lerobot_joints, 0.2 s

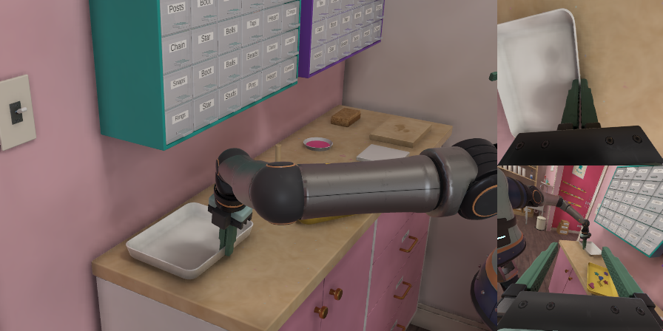R joints 73 48 -58 83 -23 77 -86, 442 -99 327, -26 96 -7, 93 27 25, 80. L joints 16 91 -32 93 -91 56 -44, 413 534 21, 31 0 -95, -69 -68 -23, 3. Torso joints 348. Camera -673 757 693, 89 -22 -40, -24 -97 1
{"right_j1.pos": 72.7, "right_j2.pos": 47.8, "right_j3.pos": -57.9, "right_j4.pos": 83.4, "right_j5.pos": -22.8, "right_j6.pos": 76.6, "right_j7.pos": -85.6, "right_grip.pos": 100, "left_j1.pos": 16.5, "left_j2.pos": 90.9, "left_j3.pos": -32.0, "left_j4.pos": 93.1, "left_j5.pos": -91.2, "left_j6.pos": 56.5, "left_j7.pos": -43.6, "left_grip.pos": 3, "t1.pos": 348.3}

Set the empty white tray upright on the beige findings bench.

{"right_j1.pos": 72.8, "right_j2.pos": 47.7, "right_j3.pos": -57.9, "right_j4.pos": 83.4, "right_j5.pos": -22.8, "right_j6.pos": 76.6, "right_j7.pos": -85.5, "right_grip.pos": 100, "left_j1.pos": 15.9, "left_j2.pos": 91.3, "left_j3.pos": -32.6, "left_j4.pos": 93.4, "left_j5.pos": -91.1, "left_j6.pos": 55.2, "left_j7.pos": -43.5, "left_grip.pos": 0, "t1.pos": 348.0}
